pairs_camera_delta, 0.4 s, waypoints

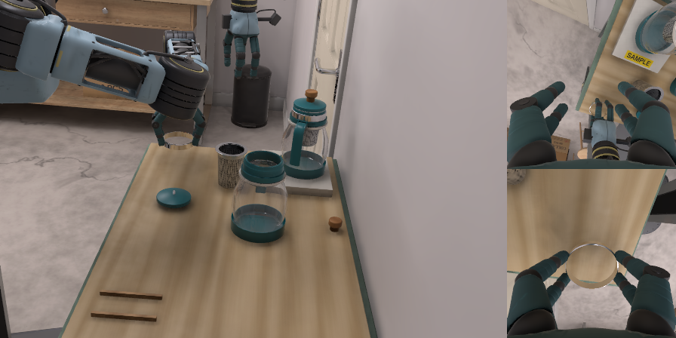R -178 -76 1346, -7 89 46, -99 0 -15, 62, tips 19 -38 131, 19 40 131, -19 41 131, -19 -40 131. L -32 -245 1349, -7 89 46, 31 45 -83, 72, tips 19 44 131, 19 -44 131, -19 -44 131, -19 44 131. Base. Camera 1474, 7 -89 -46

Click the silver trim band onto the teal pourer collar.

R: position x=+56 y=-37 z=-105 rotation rx=-0.5 ry=+1.8 rz=+1.3 grip=-15 thumb thumb_x=-1 thumb_y=+10 thumb_z=-1 index index_x=+0 index_y=-18 index_z=-2 middle middle_x=+0 middle_y=-17 middle_z=-2 ring ring_x=+0 ring_y=+15 ring_z=-2 | L: position x=+0 y=+0 z=-1 grip=-1 index index_x=+0 index_y=+0 index_z=+0 middle middle_x=+0 middle_y=+0 middle_z=+0 ring ring_x=+0 ring_y=+0 ring_z=+0 | base forward=+0 left=+0 turn_left=+0.0
